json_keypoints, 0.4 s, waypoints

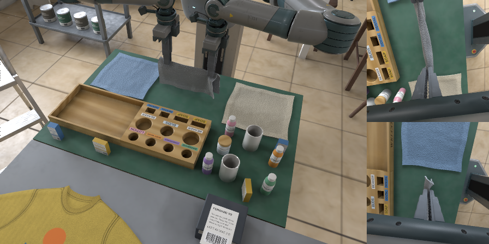R 422 -62 902, 0 0 -100, -100 0 0, 5. L 422 118 903, 0 0 -100, -100 -1 0, 5. Camera 1239 329 1579, -61 -24 -76, -38 92 2
{"right": {"points": [422.1, -61.7, 1021.7, 433.9, -61.6, 901.7, 409.2, -61.6, 901.8]}, "left": {"points": [422.1, 118.5, 1022.9, 409.7, 118.2, 902.9, 434.5, 118.3, 902.9]}}

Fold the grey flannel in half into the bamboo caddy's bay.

{"right": {"points": [426.0, -64.3, 1046.2, 437.8, -64.7, 926.2, 413.0, -64.7, 926.3]}, "left": {"points": [425.7, 115.4, 1047.3, 413.3, 115.4, 927.3, 437.9, 115.5, 927.3]}}
